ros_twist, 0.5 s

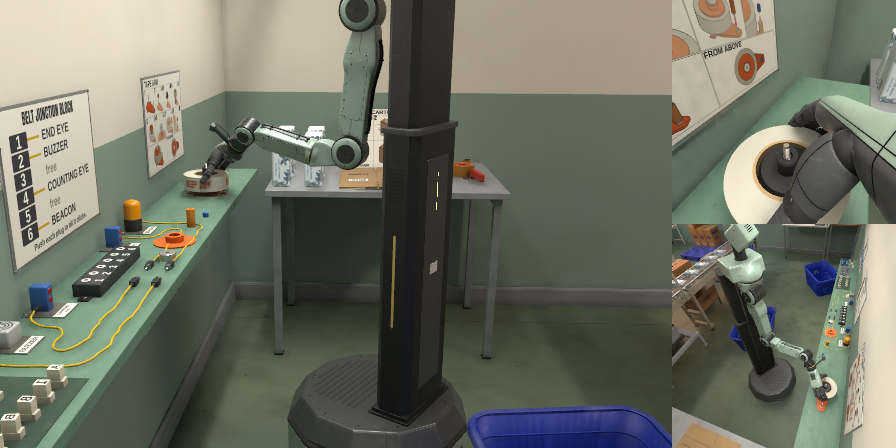R 635 116 60, 46 39 -80, 66 -75 2, 115, tips 21 -28 140, 27 137 143, 5 135 145, -16 132 143. Base. Camera -999 1673 533, 55 -79 -28, -82 -57 1

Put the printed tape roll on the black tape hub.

twist: {linear: {x: 0.001, y: 0.001, z: -0.004}, angular: {x: 0.00, y: 0.00, z: 0.00}}
gripper: {position: 0.115}
thumb: {thumb_x: 0.011, thumb_y: -0.026, thumb_z: -0.008}
index: {index_x: 0.005, index_y: 0.040, index_z: -0.012}
middle: {middle_x: -0.004, middle_y: 0.032, middle_z: -0.006}
ring: {ring_x: -0.004, ring_y: 0.023, ring_z: -0.006}
cmd_vel: {linear: {x: 0.000, y: 0.000}, angular: {z: 0.000}}
